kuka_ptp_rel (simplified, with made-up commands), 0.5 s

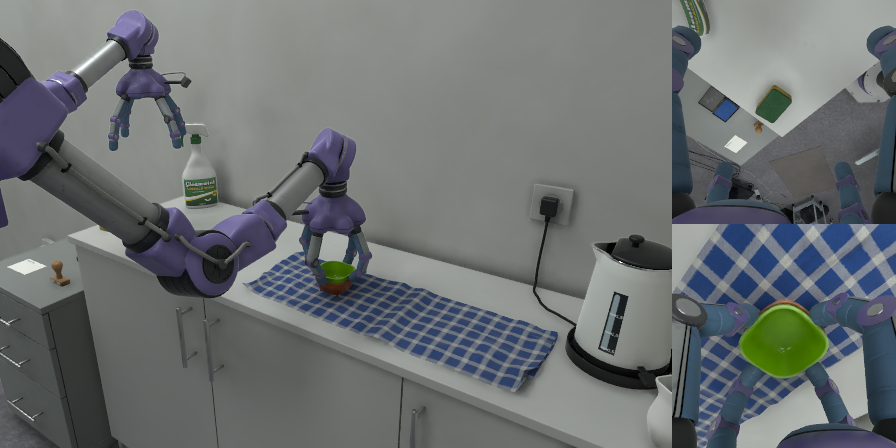R joints 32 18 75 65 -134 53, 652 -414 56, 4 -1 -100, 99 -15 4, 78, tips 0 -48 178, 48 0 178, 0 49 178, -49 0 178. L joints 64 -6 54 71 -164 159, 753 194 274, 0 0 -100, -16 -99 0, 195, tips 0 110 179, 110 0 179, 0 -110 179, -110 0 179. Camera -331 -893 600, 84 41 -37, 44 -90 0

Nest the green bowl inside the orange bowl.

R: GRIP(103.5)
R: SET_thumb({thumb_x 0.0, thumb_y -15.8, thumb_z 1.1})
R: SET_index({index_x 16.9, index_y 0.0, index_z 1.2})
R: SET_middle({middle_x 0.0, middle_y 16.8, middle_z 1.2})
R: SET_ring({ring_x -14.9, ring_y 0.0, ring_z 1.2})
